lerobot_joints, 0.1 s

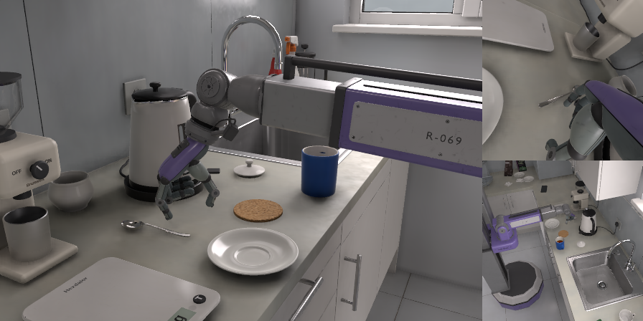R joints 1 94 104 18 -76 -47, 671 51 35, -15 -15 -98, 69 69 -21, 39, tips 15 8 117, 15 87 118, 6 36 87, -8 32 78, -18 32 71. Torso joints 569. Camera 209 697 407, 45 -83 -33, -88 -48 0
{"j1.pos": 0.7, "j2.pos": 93.6, "j3.pos": 104.0, "j4.pos": 18.0, "j5.pos": -76.2, "j6.pos": -47.5, "grip.pos": 42, "thumb_x.pos": 15.1, "thumb_y.pos": 7.8, "thumb_z.pos": 117.2, "index_x.pos": 15.0, "index_y.pos": 87.4, "index_z.pos": 117.5, "middle_x.pos": 6.4, "middle_y.pos": 36.5, "middle_z.pos": 86.5, "ring_x.pos": -8.4, "ring_y.pos": 31.6, "ring_z.pos": 78.4, "little_x.pos": -18.3, "little_y.pos": 32.0, "little_z.pos": 70.6, "t1.pos": 568.6}

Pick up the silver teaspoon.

{"j1.pos": 0.2, "j2.pos": 92.4, "j3.pos": 101.7, "j4.pos": 18.0, "j5.pos": -74.8, "j6.pos": -47.3, "grip.pos": 42, "thumb_x.pos": 15.3, "thumb_y.pos": 7.6, "thumb_z.pos": 117.2, "index_x.pos": 15.1, "index_y.pos": 87.4, "index_z.pos": 117.6, "middle_x.pos": 6.4, "middle_y.pos": 36.5, "middle_z.pos": 86.7, "ring_x.pos": -8.4, "ring_y.pos": 31.5, "ring_z.pos": 78.1, "little_x.pos": -18.1, "little_y.pos": 32.2, "little_z.pos": 71.1, "t1.pos": 568.7}
